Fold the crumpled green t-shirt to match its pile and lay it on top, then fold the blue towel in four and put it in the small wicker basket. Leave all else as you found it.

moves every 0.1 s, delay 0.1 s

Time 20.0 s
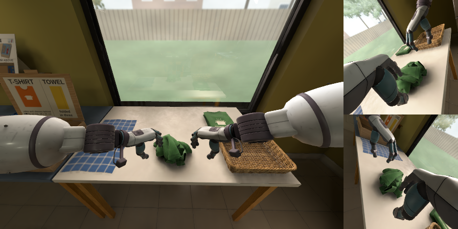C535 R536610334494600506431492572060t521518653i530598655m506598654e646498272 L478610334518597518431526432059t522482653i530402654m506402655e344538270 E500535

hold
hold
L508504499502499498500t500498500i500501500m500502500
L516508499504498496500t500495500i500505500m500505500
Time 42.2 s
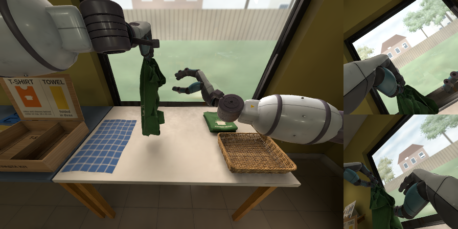C535 R508542379409518538522444580049t522523653i530593655m506593654e648546280 L476513383507570571493571430000t516454653i529439654m505435655e362505286 E500535

hold
hold
hold
hold
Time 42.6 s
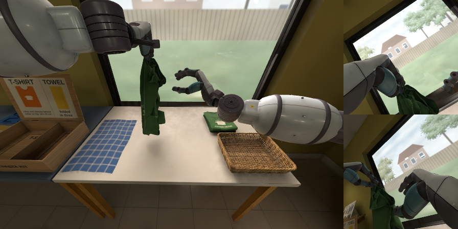C535 R508542379409518538522444579049t522523653i530593655m506593654e648546280 L476513383507570571493571430000t516454653i529439654m505435655e362505286 E500535

hold
hold
hold
hold
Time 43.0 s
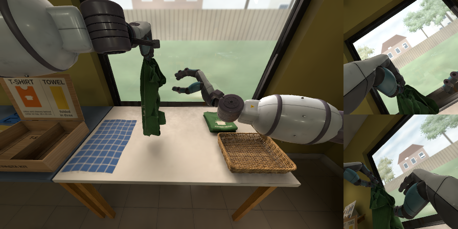C535 R508542379409518538522444579049t522523653i530593655m506593654e648546280 L477513383507570571493571430000t516454653i529439654m505435655e362505286 E500535

hold
hold
hold
hold
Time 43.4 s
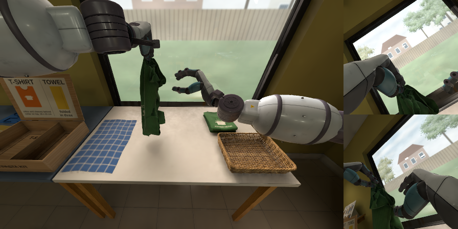C535 R508542379409518538522444579049t522523653i530593655m506593654e648546280 L477513383507570571493571430000t516454653i529439654m505435655e362505286 E500535

hold
hold
hold
hold
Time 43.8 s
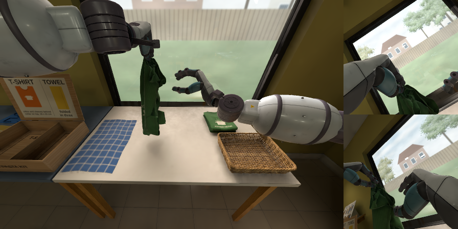C535 R508542379409518538522444579049t522523653i530593655m506593654e648546280 L476513383507570571493571430000t516454653i529439654m505435655e362505286 E500535

hold
hold
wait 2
R496500502
R492501504499501499500
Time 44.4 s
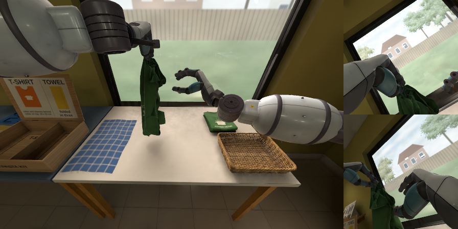C535 R508542379409518538522444579049t522523653i530593655m506593654e648546281 L476513383507570571493571430000t516454653i529439654m505435655e362505286 E500535

R486502507498501498500
R482501508497501497500
R480501509496502496500
R480500509496502496500
